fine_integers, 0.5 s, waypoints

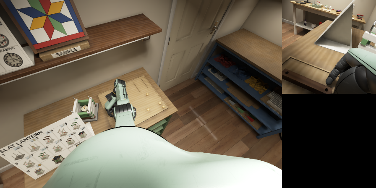R 541 51 38, -37 -7 -93, -18 98 0, 12, tips 20 34 149, 21 78 150, 8 53 89, -13 49 80. Base. Camera 97 -23 936, 52 -18 -83, -33 -95 0
54056,5059,3758,2527,-27426,486,1240,1991,3383,14869,2062,7804,15027,830,5261,8895,-1343,4875,7951,0,0,0

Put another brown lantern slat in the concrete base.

54086,5052,3069,2511,-27489,488,1099,1946,3572,14871,2058,7595,15026,825,5271,8845,-1346,4896,7924,-1,1,2
